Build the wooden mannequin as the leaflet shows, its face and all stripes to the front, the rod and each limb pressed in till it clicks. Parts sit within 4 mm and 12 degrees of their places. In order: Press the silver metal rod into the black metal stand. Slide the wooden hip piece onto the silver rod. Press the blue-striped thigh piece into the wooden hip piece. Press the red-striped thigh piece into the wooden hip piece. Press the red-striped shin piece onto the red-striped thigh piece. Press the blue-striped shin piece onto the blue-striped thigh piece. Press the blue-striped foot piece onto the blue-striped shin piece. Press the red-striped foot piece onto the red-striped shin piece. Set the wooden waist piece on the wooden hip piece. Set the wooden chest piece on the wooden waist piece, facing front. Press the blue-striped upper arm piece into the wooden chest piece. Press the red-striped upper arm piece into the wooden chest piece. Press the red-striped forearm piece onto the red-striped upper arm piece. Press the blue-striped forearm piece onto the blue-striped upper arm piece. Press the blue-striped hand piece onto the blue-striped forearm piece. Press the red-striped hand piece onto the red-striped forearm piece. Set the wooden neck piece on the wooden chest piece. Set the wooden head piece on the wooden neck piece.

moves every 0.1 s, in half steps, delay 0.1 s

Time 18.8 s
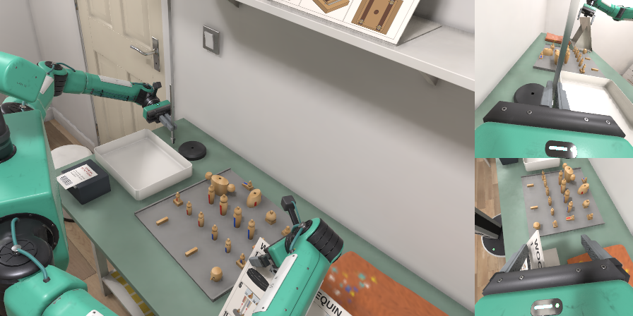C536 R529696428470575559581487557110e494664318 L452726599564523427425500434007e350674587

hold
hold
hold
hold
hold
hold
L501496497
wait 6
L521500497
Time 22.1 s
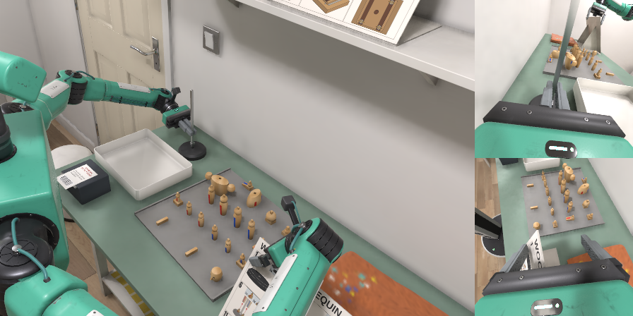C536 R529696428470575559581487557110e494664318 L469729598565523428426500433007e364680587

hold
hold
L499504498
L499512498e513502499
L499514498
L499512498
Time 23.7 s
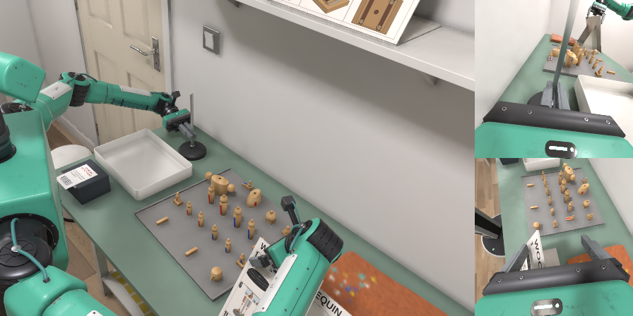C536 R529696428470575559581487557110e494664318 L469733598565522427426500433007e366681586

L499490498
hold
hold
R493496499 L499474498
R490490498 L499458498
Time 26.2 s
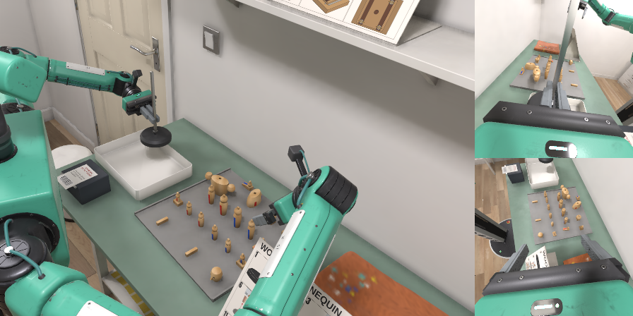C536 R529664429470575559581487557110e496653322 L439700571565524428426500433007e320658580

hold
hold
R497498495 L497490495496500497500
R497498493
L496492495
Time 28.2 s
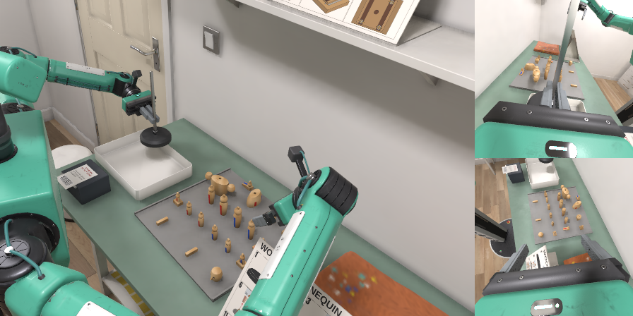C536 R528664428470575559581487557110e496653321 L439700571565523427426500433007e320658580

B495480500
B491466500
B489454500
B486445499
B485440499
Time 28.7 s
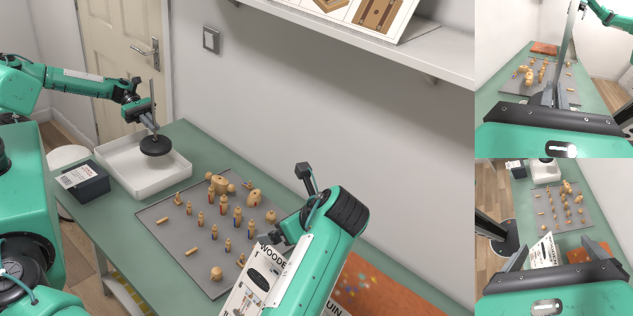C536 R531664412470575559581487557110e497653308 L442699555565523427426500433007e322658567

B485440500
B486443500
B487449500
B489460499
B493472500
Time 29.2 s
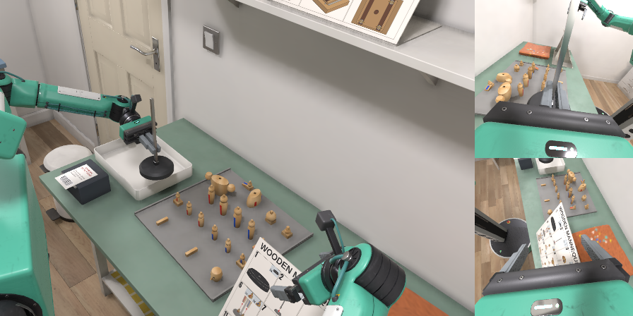C536 R536664380470574560581487557110e503653274 L447699523565523427425500433007e328658533

B497486500
hold
hold
hold
hold
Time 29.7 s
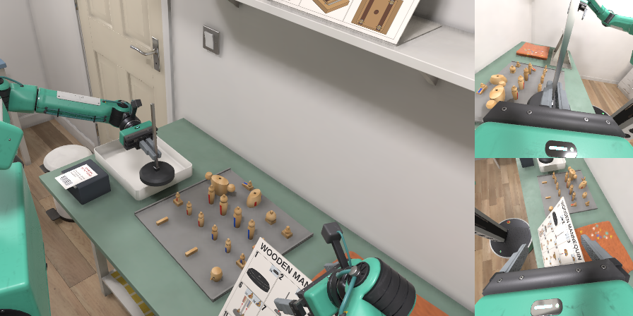C536 R537664378470575559581487557110e504653270 L447700521565523427425500433007e328658529

hold
hold
hold
hold
hold
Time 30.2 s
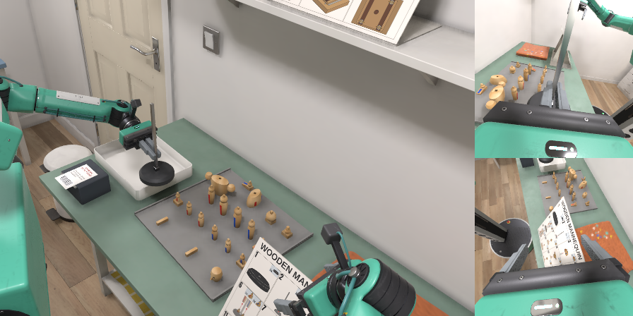C536 R536664377470575559581487557110e504653270 L447700520565523427425500433007e328658529

hold
L497498475
L499506452
L498514426
L499520410
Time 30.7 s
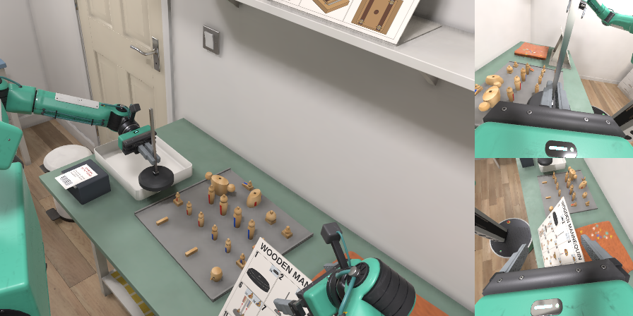C536 R536664377470575559581487557110e504653270 L448702512565523428426500433007e327658529

L500524401
L500526396500500500500
L498526393
L496524393
L498524393
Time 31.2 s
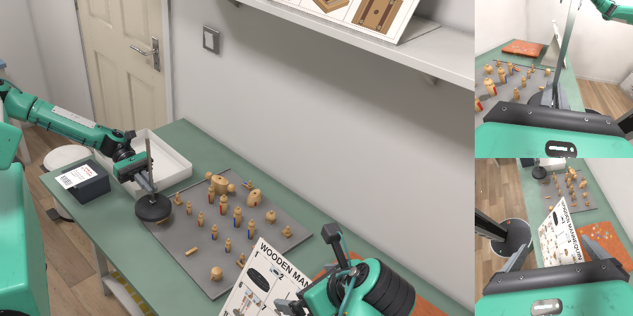C536 R536664377470575559581487557110e504653270 L449711486566523428426500433007e328658529

L499524394
L499526399500500500500
L497530409
L495536434
L496540458
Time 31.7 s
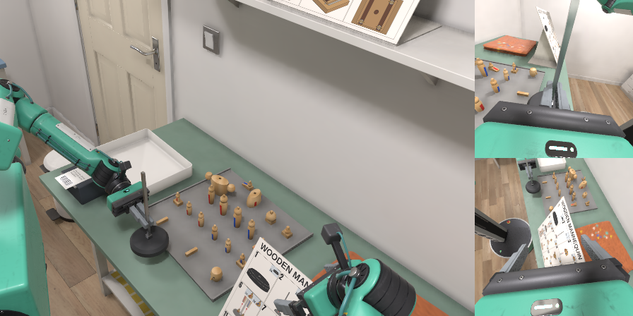C536 R537664377470575560581487557110e504653270 L449721463566523429427500432007e336664532

L495540480
L496532491
L496516495
hold
hold
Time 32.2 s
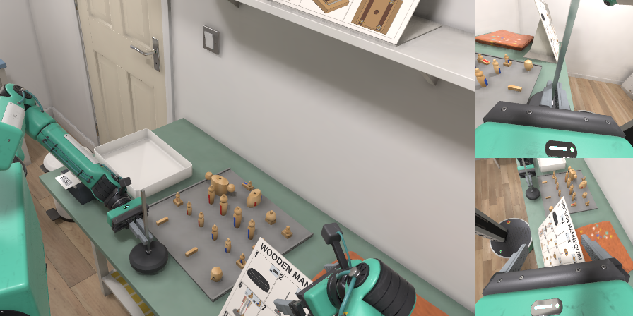C536 R537664377470575559581487557110e504653270 L449729460566524428426500432007e340668534

hold
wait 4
L497502499
L497512499
L497514499497500499500
L496508497
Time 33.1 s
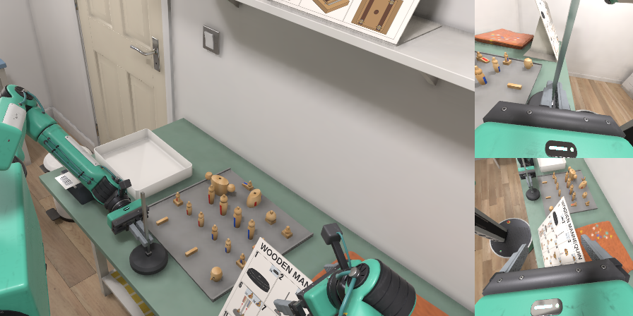C536 R537664377470575560581487557110e504653270 L449731460566524428426500432007e341669534

L496502497
L499500498
hold
L499502498500500500519
hold
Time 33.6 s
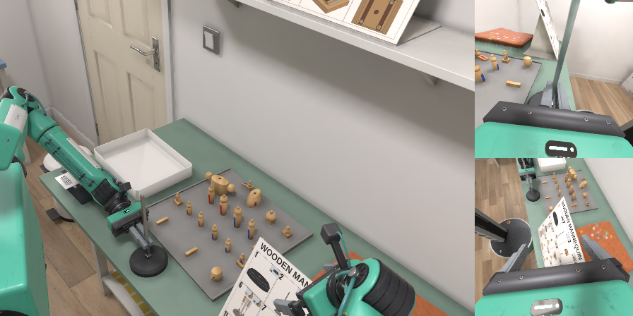C536 R536664377470575560581487557110e504653270 L449733460566523428426500433007e342670534

hold
hold
hold
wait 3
L498500501
L499500503
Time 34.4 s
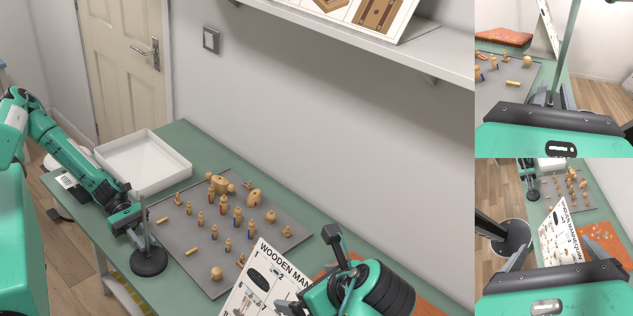C536 R536664377470575560581487557110e504653270 L449733460566523428426500433026e342670534

hold
hold
hold
R481502511503504501500 L490498507
R464504526503508501500 L480498518
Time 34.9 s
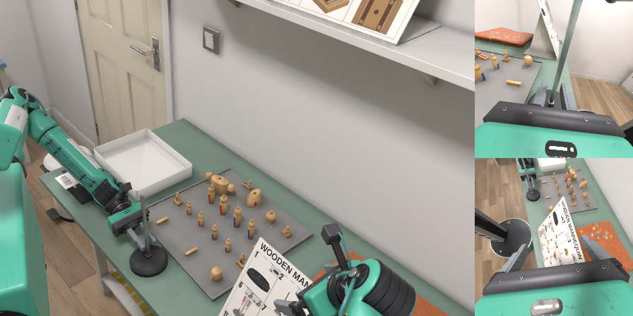C536 R536664377470574560581487557110e504653270 L449734461566523428426500433026e342670534

R448506535503510501500 L472498529
R444506540504510503500 L472496535503500501500
R449508537505510502500 L486492542505498506500
R455506532505508502500 L506484546507498510500
R452508534504508503500 L533476551511498515500
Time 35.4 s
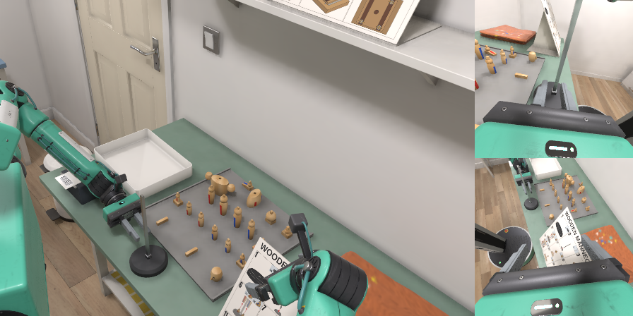C536 R524666387475572565586486549110e503654269 L444733470565527429427499432026e336665532

R441510543504510505500 L555470556515498517540
R431512550506514504500e503496505 L572468559516496519540
R427510552508514503500e504490509 L580470557517496521540
R425508553509514505500 L584472556517494521536e560512518
R427510552507512506500 L586476555518494520500e573506519
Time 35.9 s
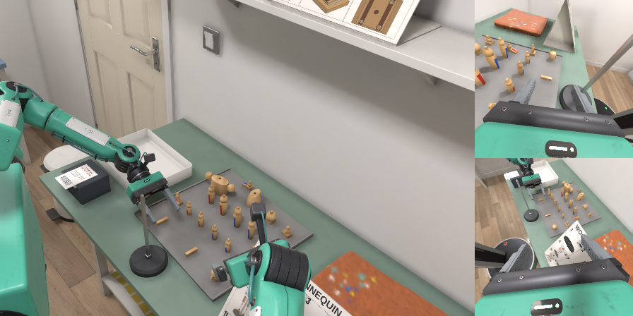C536 R507669399480568570591487539110e504654270 L461725485561546435429497430084e340665534

R427512552507512506500 L588478556518494520500e584502518
R430510553509514505500 L587484554518494520500
R427510552509514505500 L587488554518494520500
R425510553509512505500 L587492554518492520500
R427510552507512506500 L585496555518492520500
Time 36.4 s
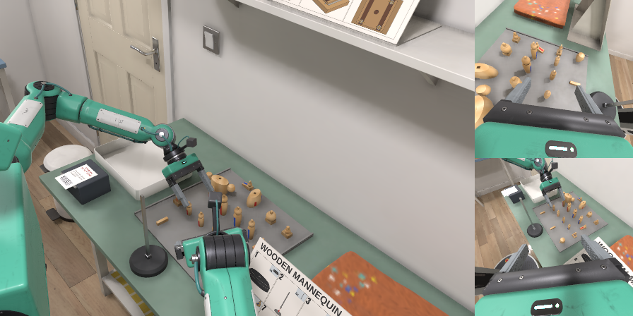C536 R487672415486561578596490526110e509651281 L486721501552568449434495425092e366666538

R427510552508512507500 L586502557518492520500
R427510552510512506500 L589508558520494519500e613484491
R427510552510512506500 L588512556520492519500
R427510552510512506500 L586516557520492519500
R426510550510512506500 L582526556520492519500
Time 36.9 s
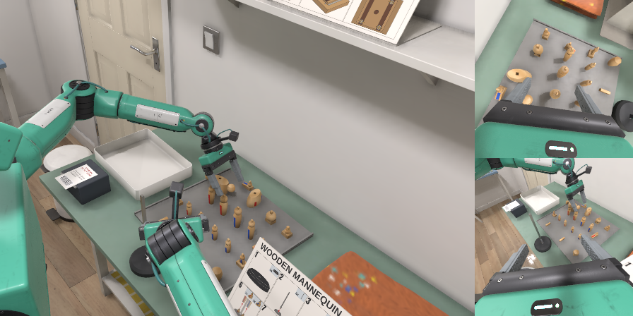C536 R470675428490556583598493516110e515649296 L507723515543582463439496421092e389663537

R429510551510512506500 L577536555519492517500
R430510548510510506500e514538604 L570544549518492516500
R438508542507508506500 L553550537518494514500
R450506535507508506500 L535550523514496511500
R459504526506506504500 L517540512510498506500
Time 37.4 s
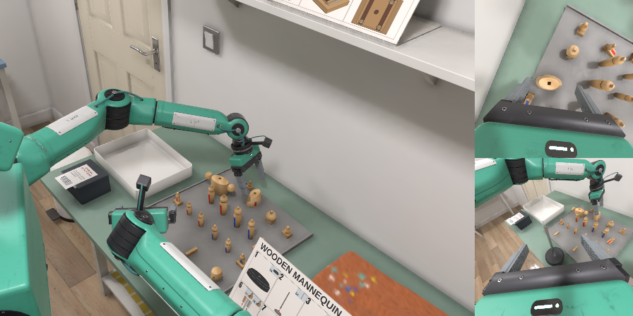C536 R451678442495549587600499506110e519660328 L526735529531593479445500417092e418665526

R467504520505504502500 L504528503
R480500509 L497514499503498501500
hold
hold
R500498496501500502500
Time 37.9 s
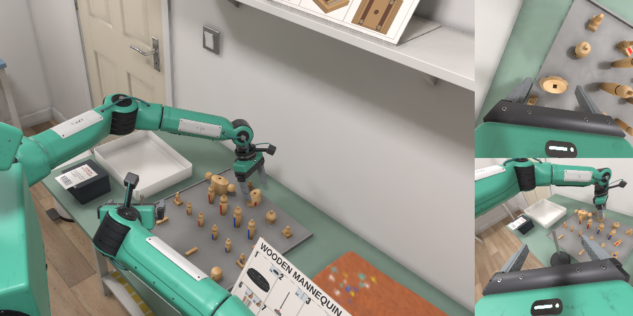C536 R447679444497547588600500504110e518663335 L527739530529594482446501416092e420666525

L498498496
hold
R499498498
R499498498 L498496496
R500500500
hold
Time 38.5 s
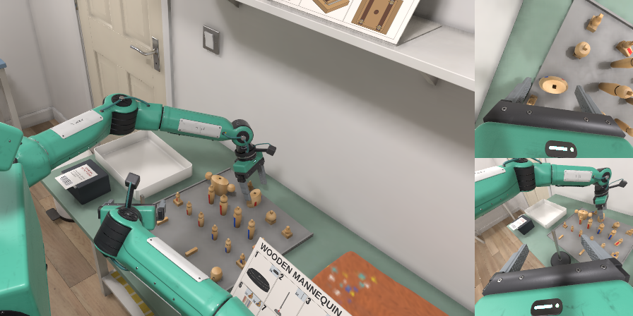C536 R447679445496546588600500504110e518663335 L527739529529594482446501416092e420666525

hold
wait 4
L498512496
L497526495
L497536495500498500500
L498536496
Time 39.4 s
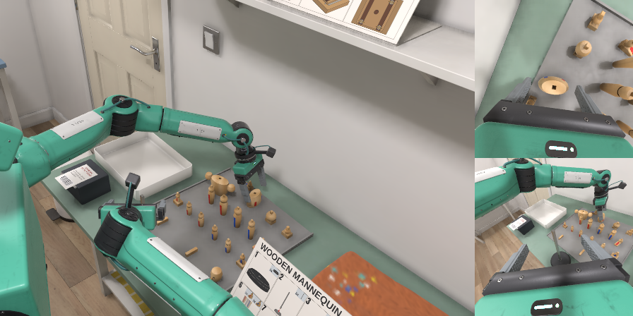C536 R447679445496546588600500504110e518664335 L527742529529594482446501416092e421669524

L498532496
L498522496
hold
L499500498
hold
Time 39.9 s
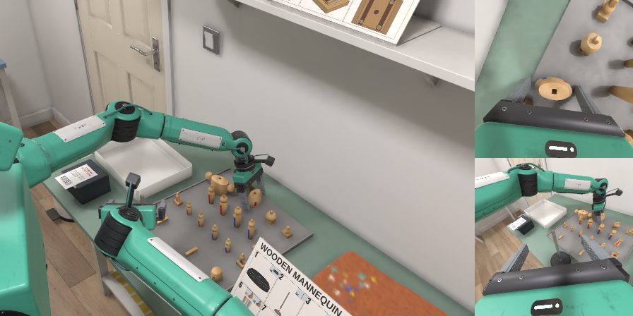C536 R447679445496546588600500504110e518664335 L526749529529594482446500416092e421672523

L499498498500500500460
L498498496500500500460
L498496496500500500460
L499496498502500499490
L499496498502500499490
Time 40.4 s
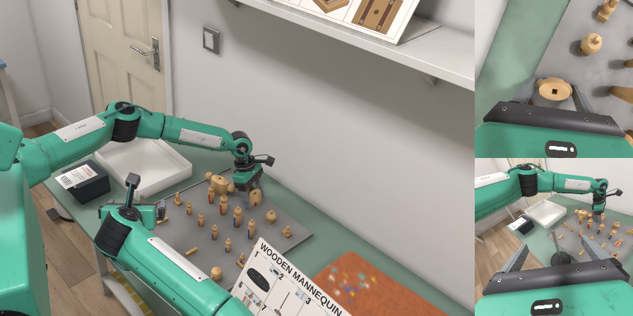C536 R447679445496546588600500504110e518664335 L526749529529594482446500416074e422672523

L499496498500500500490
hold
hold
hold
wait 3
L496476497
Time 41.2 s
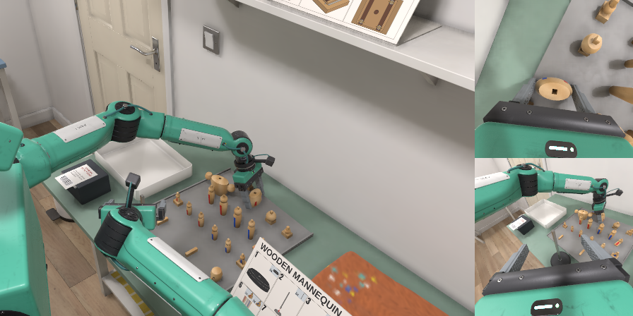C536 R447679445496546588600500504110e518664335 L527749529529594482446501416074e422672523

L496456495500502500500e499476503
L492440493503512501500
L484436485506524504500
L473434475509532505500
L462432467509536505500
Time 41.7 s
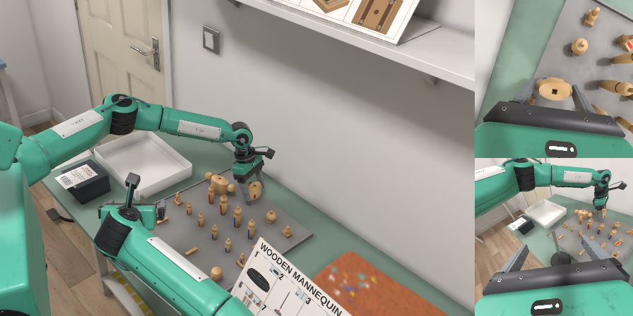C536 R447679445496546588600500504110e518664335 L525739528527594482439502420074e420665525

L455434461509538505500
L452436459507540506500
L450440455504540505500
L450440455504540505500
L447442454504540505500
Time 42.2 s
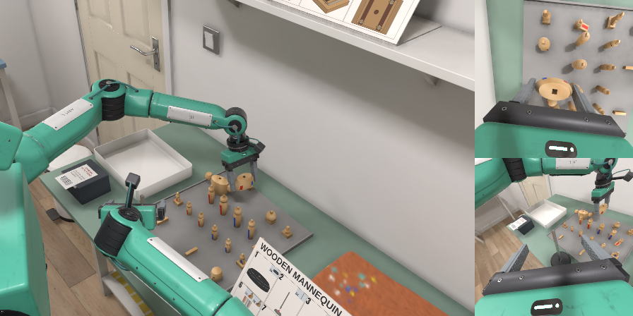C536 R447679445496546589600500504110e518664335 L514723518517597481416504446074e412656529

L447444452504540505500e483468506
L447446452503540505500
L447446452501540506500
L446446450501540506500
L446448450500540504500
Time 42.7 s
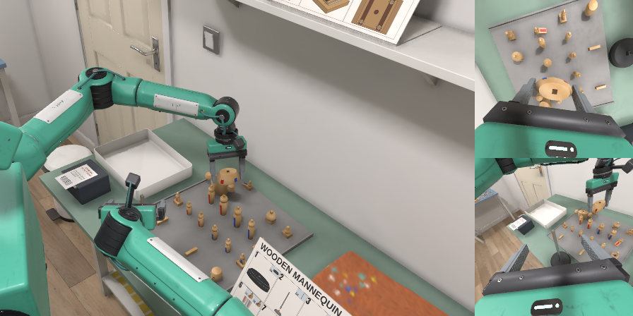C536 R447679445496546588600500504110e518664335 L499707505505598480402502483074e404648532

L446448450500540504500
L443450449498540505500
L445450449498540505500
L443452449495540504500e489482501
L443452449495538504500
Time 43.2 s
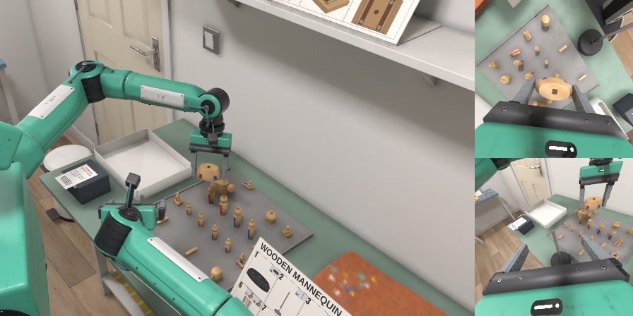C536 R447679445496546588600500504110e518664335 L487696494496598480401499515074e400645533

L442452448495538504500
L441456446494540505500
L441458446492540506500
L439462445492540506500
L436468444491540504500e495486498
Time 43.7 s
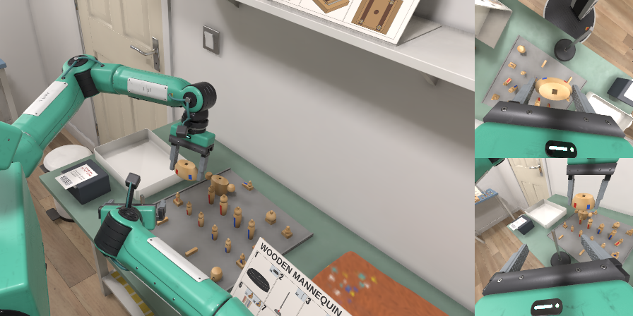C536 R447679445496546588600500504110e518664335 L472685481485597479413497548074e397641533

L437480446491538504500e494494501
L440492448491534504500e496502502
L452506459493522503500
R499498498 L466514470496512502500
L482512484
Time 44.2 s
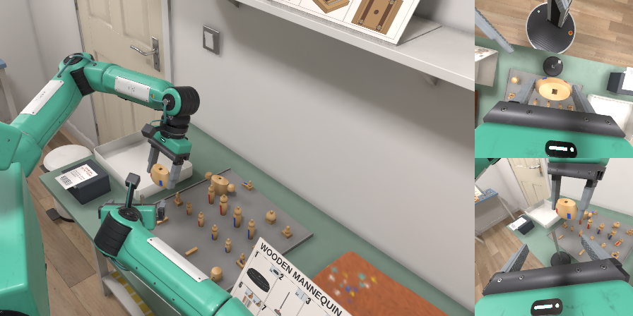C536 R447679445496546588600500504110e518664335 L457681469476595478431499573074e394640533

hold
L498498496
hold
hold
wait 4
L488500488
